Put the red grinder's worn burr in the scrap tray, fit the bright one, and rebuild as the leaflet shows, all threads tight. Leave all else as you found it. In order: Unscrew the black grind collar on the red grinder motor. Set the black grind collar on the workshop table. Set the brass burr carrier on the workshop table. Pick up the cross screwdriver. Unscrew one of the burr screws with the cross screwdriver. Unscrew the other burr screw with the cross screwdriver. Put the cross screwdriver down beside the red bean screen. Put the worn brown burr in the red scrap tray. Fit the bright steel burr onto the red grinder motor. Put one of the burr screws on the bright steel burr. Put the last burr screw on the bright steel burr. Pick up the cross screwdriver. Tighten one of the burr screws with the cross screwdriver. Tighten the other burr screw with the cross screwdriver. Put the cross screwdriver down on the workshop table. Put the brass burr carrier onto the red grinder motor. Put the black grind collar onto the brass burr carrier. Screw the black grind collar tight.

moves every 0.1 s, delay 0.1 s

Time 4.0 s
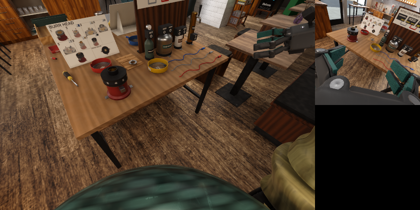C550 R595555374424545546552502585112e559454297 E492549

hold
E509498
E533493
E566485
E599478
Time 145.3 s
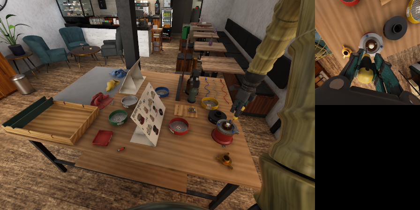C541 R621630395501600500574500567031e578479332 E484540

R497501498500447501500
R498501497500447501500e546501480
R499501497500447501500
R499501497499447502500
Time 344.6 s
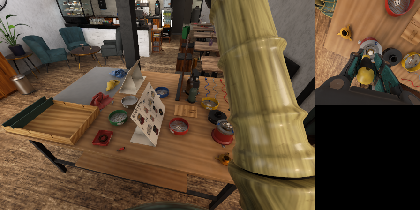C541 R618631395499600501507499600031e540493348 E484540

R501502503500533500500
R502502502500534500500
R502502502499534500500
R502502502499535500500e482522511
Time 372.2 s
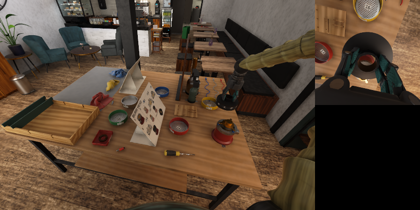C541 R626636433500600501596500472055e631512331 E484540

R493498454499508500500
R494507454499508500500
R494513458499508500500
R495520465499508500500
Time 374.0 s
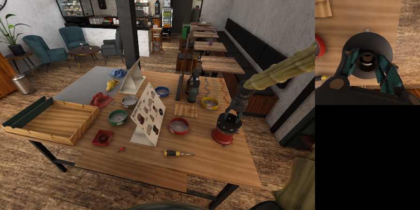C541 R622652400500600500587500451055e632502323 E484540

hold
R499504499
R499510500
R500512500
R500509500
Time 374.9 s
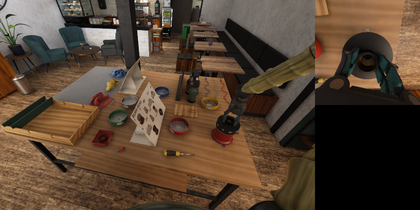C541 R622659400500600500587500451055e631506326 E484540

hold
hold
R499499499
R499501499
hold
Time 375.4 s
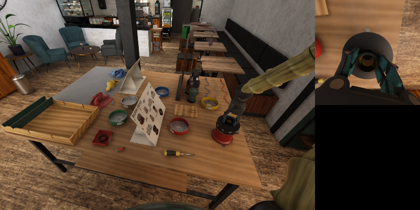C541 R622659400500600500587500451055e631506327 E484540

hold
hold
R499500499500504500500
R498500499500523500500
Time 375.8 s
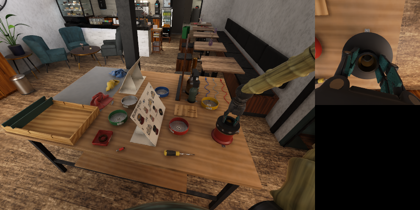C541 R623659401500600500587500451055e632506327 E484540

R498500499500543500500
R498500500500552500500
R498500500499553500500
R498500500499553500500
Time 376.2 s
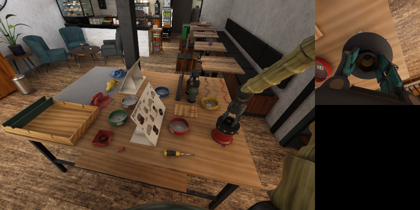C541 R623659400500600500558500419055e622502331 E484540

R498500500499554500500
R498500500499554500500
R498501500499553500500
R498501500500553500500
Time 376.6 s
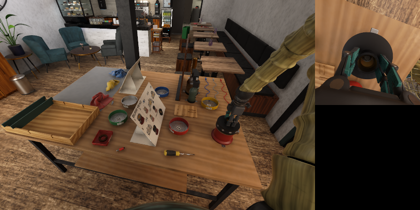C541 R623659400500600500471500404055e608499338 E484540

R498501501500554501500e466500517
R498501501500554501500
R498501501499553500500
R498501501499553500500
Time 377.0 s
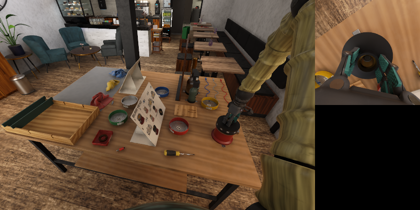C541 R623659400500600501415500447055e594498345 E484540

R498501501500554500500
R498501501500553500500
R498501501500553500500
R499501501500554500500
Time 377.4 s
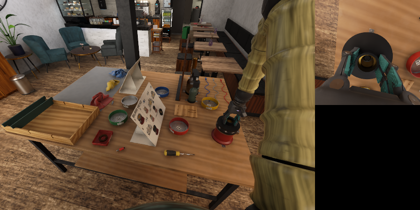C541 R623659400500600500406500534055e580500351 E484540

R499501501500554500500
R499501501499553500500e460517517
R499501500499553500500
R499501500499553499500
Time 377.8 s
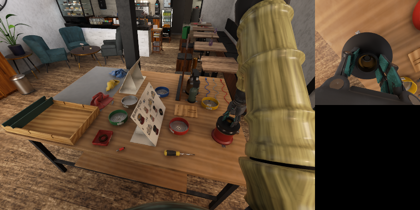C541 R623659401499600501460499592055e566505357 E484540

R499501499499553499500
R499501499499554500500e463525514
R499501499499554500500
R499502498499553500500
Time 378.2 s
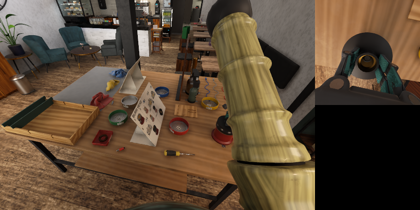C541 R623659401500600501529499596055e550513362 E484540

R499502498499553500500e472527511
R499502498499553500500
R498502497499553500500
R498502497499554501500e480523507
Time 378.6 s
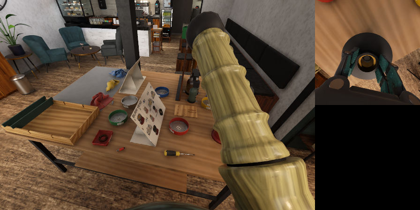C541 R623659401500600501590499544055e538523366 E484540

R498502497499554501500
R497502497499553501500e483522505
R497502497499549501500
R497502497499531501500
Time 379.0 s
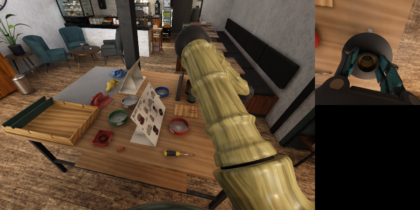C541 R623659401501600500590500457055e530531368 E484540

R497502498500511501500
hold
R496502498
R496503498499500501514
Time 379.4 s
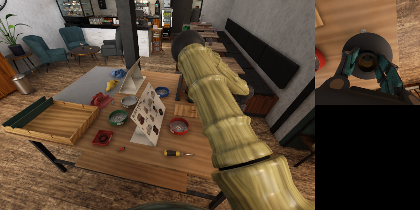C541 R623659401501600500575500433055e528534368 E484540

R496503498499500501511
hold
hold
R500499499500496500500
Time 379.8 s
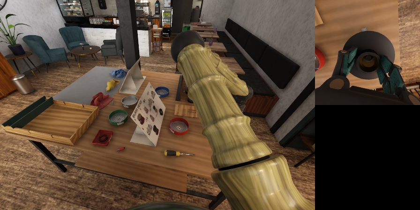C541 R622660401500600500574499433066e528534368 E484540

R500499500500477500500e505494499
R500499500500457500500
R500499499500448500500e514482496
R500499499501447500500e516482496
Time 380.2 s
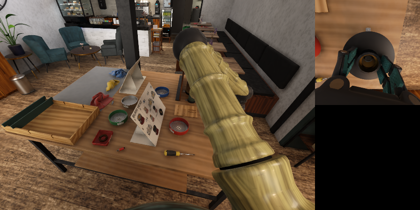C541 R623660401500600500592500462066e531531368 E484540

R500499500500447500500
R499499500500446500500e521479494
R499499500500446500500
R500499500500447500500e524480493
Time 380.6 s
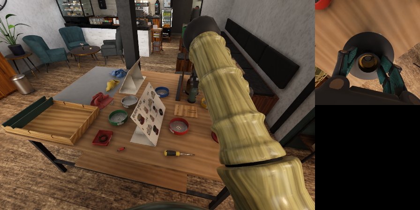C541 R623660401500600500592500540066e538523366 E484540

R500499500500447500500
R500499500500446500500e528480491
R500499500500446500500
R499499499500447500500
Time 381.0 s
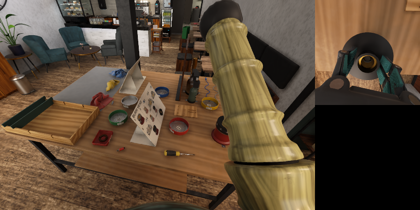C541 R623660401500600500534500594066e550514362 E484540

R499499499500447500500
R500499500500446500500e534484488
R500499500500446500500
R499499500500447500500
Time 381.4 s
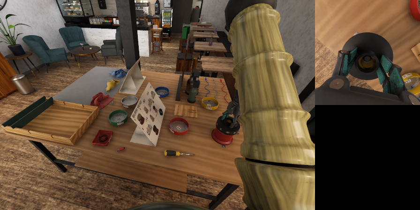C541 R623660401500600500455500589066e564506357 E484540

R499499500500447500500
R500499500500447500500
R500499499500447500500e531493487
R499499499500447500500
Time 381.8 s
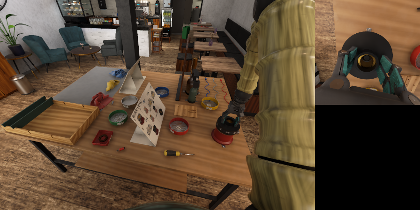C541 R622660401500600500404500529066e580501351 E484540

R499499500500446500500
R500499500500447500500
R500499499500448500500
R499499500500447500500
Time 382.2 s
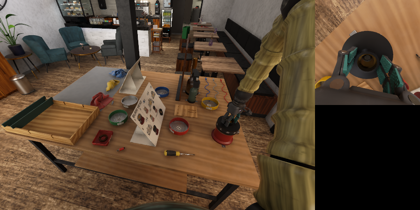C541 R623660401500600499413500450066e594499346 E484540

R499499500500446500500e530501486
R500500499500447500500
R499499500501447500500
R500499500501447500500
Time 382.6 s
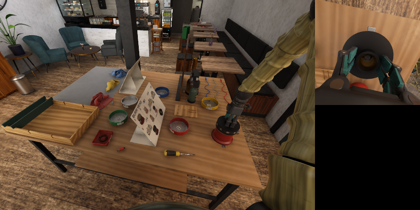C541 R622660400500600499467499406066e607500339 E484540

R500499500500447500500
R500500499500447499500e530510485
R499499500500447500500
R499499499500451500500
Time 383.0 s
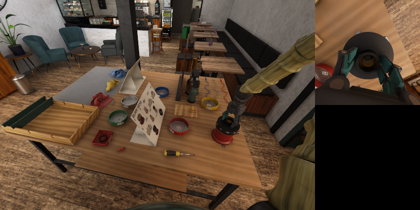C541 R622660401500600500546500411066e622503332 E484540

R500499499500470500500
R499500500500490500500
hold
hold
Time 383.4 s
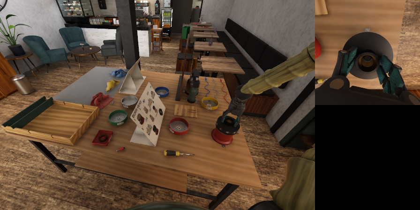C541 R622660401500600500587500450066e630507328 E484540

hold
hold
R501500499
R501500499
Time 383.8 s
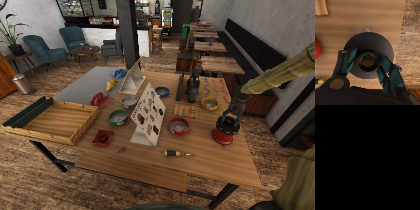C541 R622660401500600500587500450066e631507328 E484540

hold
hold
R499499499500499500460
R499499499500499500460
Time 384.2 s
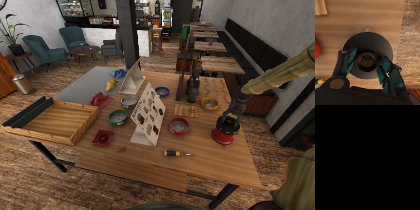C541 R623660400500600500587500450066e631506328 E484540

R500500500500500500460
R499499500500500500490
R499499500500504500490
R499500500500523500490
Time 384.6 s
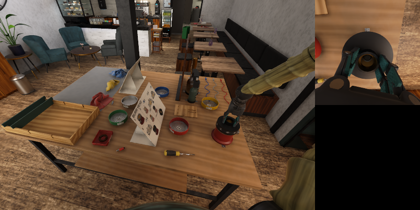C541 R623660400500600500587500451055e631507327 E484540

R499500500500543500500
R499500500500551500500
R499500499500553500500
R499500499500553499500e461489520
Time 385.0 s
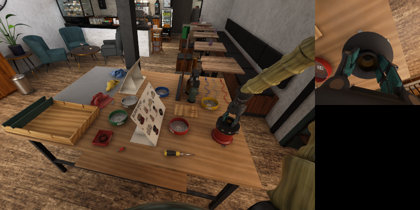C541 R623660400499600500558500418055e622503332 E484540

R499500499499553499500
R499500499499553500500
R499500499499553500500
R499500499499553500500e465498517
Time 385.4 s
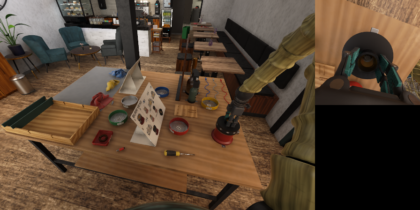C541 R623660400500600501470500404055e608499339 E484540

R499500499499553500500
R498500499499552500500
R499501499500552500500e467503515
R499501499500553501500
